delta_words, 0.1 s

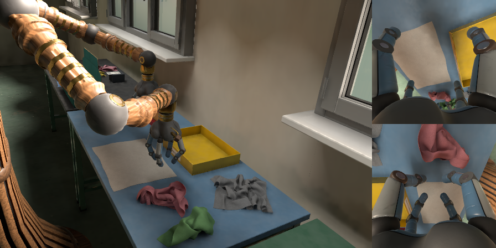R -51 660 1139, 0 100 1, -96 0 30, 60, tips 0 -40 179, 40 0 179, 0 40 179, -39 0 179. L -167 609 1507, 0 100 0, 60 0 80, 195, tips 0 110 179, 110 0 179, 0 -110 179, -111 -1 178. Base. Camera 808, 2 40 92, 100 -6 0

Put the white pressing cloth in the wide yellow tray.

R left 1 away 1 tipaway 0t500500500i500500500m500500501r500500500 L left 1 away 1 tipaway 0t500500500i500500500m500500500r500500500 B496464499
